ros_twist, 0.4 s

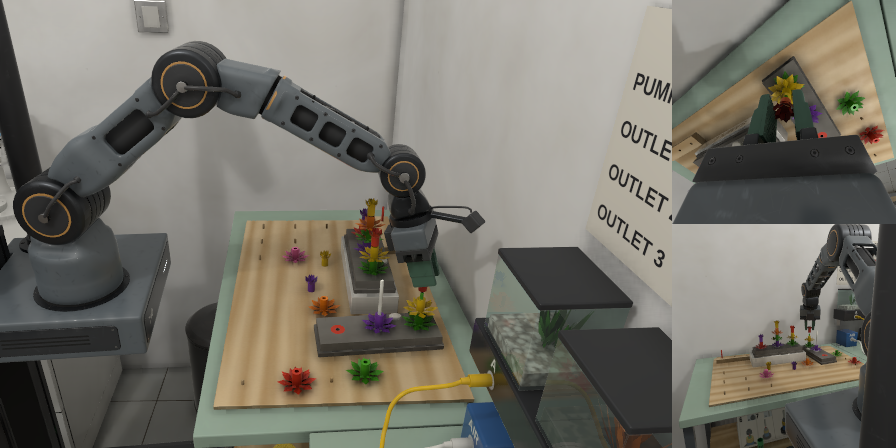R 652 -124 140, 28 -14 -95, -43 -90 0, 23. Base. Camera 386 -848 613, 14 88 -45, 99 -14 3

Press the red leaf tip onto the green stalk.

twist: {linear: {x: -0.001, y: -0.001, z: -0.026}, angular: {x: 0.00, y: 0.00, z: 0.00}}
gripper: {position: 0.000}
cmd_vel: {linear: {x: 0.000, y: 0.000}, angular: {z: 0.000}}
